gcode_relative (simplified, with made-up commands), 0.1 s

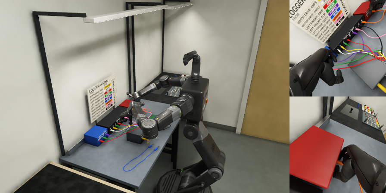R 608 -231 852, 30 10 -95, -6 -99 -12, 11, tips 15 28 106, 18 63 107, 6 44 66, -10 42 58, -22 42 52. L 445 244 998, 0 0 -100, -94 35 0, 17, tips 16 -25 106, 17 -69 107, 6 -44 75, -10 -40 66, -22 -39 60. Base. Camera -269 1595 1947, 35 -83 -43, -92 -38 -1

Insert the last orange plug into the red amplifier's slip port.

T1 G91 G1 X-0.3 Y0.0 Z0.6 A0.0 B0.0 C0.0 S13.5
T1 M100 (thumb) 0.6 1.2 -0.3
T1 M100 (middle) 0.0 0.1 1.9
T1 M100 (ring) 0.0 0.1 1.5
T1 M100 (little) 0.1 -0.5 1.7
T2 G91 G1 X0.0 Y0.0 Z0.0 A0.0 B0.0 C0.0 S16.6
